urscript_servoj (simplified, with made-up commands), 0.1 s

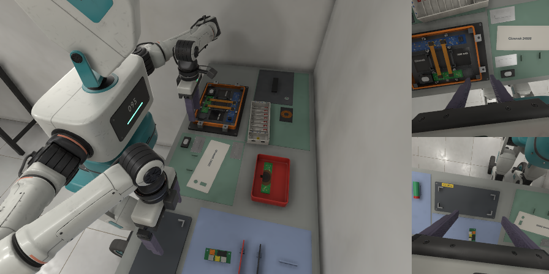R joints 133 62 -112 124 -64 94 -123, 343 -261 907, 0 0 -100, -3 100 0, 128. L joints 97 53 -71 140 -68 102 92, 266 186 871, 0 1 -100, 3 -100 -1, 58. Torso joints 206. Base. Camera 545 -468 1519, -23 62 -75, 96 28 -6
right: servoj([2.3278, 1.0844, -1.9470, 2.1601, -1.1239, 1.6431, -2.1465])
right: rq_move(0)
left: servoj([1.6887, 0.9191, -1.2420, 2.4494, -1.1926, 1.7849, 1.6088])
left: rq_move(140)
set_torso([0.206])
set_base([0.000, 0.000, 0.0000])

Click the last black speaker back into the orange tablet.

right: servoj([2.3310, 1.0841, -1.9444, 2.1562, -1.1186, 1.6469, -2.1486])
left: servoj([1.7184, 0.7260, -1.2972, 2.4101, -1.2153, 1.7301, 1.7559])
set_torso([0.204])
set_base([0.000, 0.000, -0.0001])
